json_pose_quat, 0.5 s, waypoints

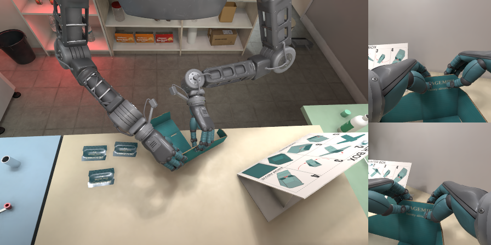R 435 8 142, 7 62 -78, 89 32 33, 8, tips 16 33 124, 21 56 125, 4 57 126, -13 59 122. L 393 54 139, 57 -28 -78, -75 -57 -34, 0, tips 16 -54 120, 22 -67 124, 5 -66 125, -12 -66 121. Camera 660 -44 745, -51 10 -86, 9 99 7
{"right": {"position": [0.435, 0.008, 0.142], "rotation": [0.140, -0.502, -0.800, -0.297], "gripper": 0.008, "thumb": [0.016, 0.033, 0.124], "index": [0.021, 0.056, 0.125], "middle": [0.004, 0.057, 0.126], "ring": [-0.013, 0.059, 0.122]}, "left": {"position": [0.393, 0.054, 0.139], "rotation": [0.018, -0.822, 0.461, -0.335], "gripper": 0.000, "thumb": [0.016, -0.054, 0.120], "index": [0.022, -0.067, 0.124], "middle": [0.005, -0.066, 0.125], "ring": [-0.012, -0.066, 0.121]}}

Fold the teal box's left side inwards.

{"right": {"position": [0.434, 0.008, 0.142], "gripper": 0.000, "thumb": [0.016, 0.047, 0.121], "index": [0.020, 0.048, 0.123], "middle": [0.004, 0.051, 0.124], "ring": [-0.013, 0.049, 0.122]}, "left": {"position": [0.391, 0.053, 0.132], "rotation": [0.015, -0.825, 0.460, -0.328], "thumb": [0.012, -0.057, 0.120], "index": [0.021, -0.061, 0.123], "middle": [0.005, -0.056, 0.121], "ring": [-0.012, -0.060, 0.120]}}
